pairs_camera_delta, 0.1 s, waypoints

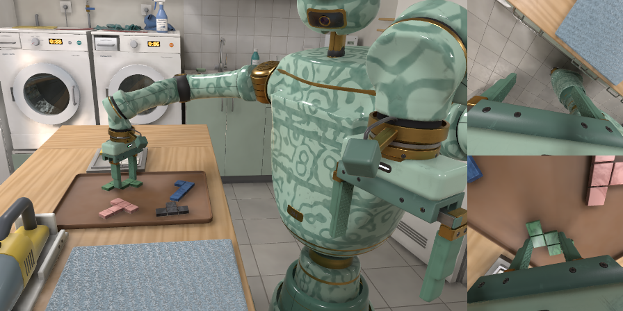R -306 68 1037, -4 93 36, -44 31 -85, 52. L 159 106 398, -3 93 36, -51 -32 79, 110. Base. Camera 469, 3 -93 -36

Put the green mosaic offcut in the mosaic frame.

R: position x=-3 y=-28 z=-5 rotation rx=-0.2 ry=+0.8 rz=+0.3 grip=-17 | L: position x=+0 y=+0 z=+0 | base forward=+0 left=+0 turn_left=+0.0
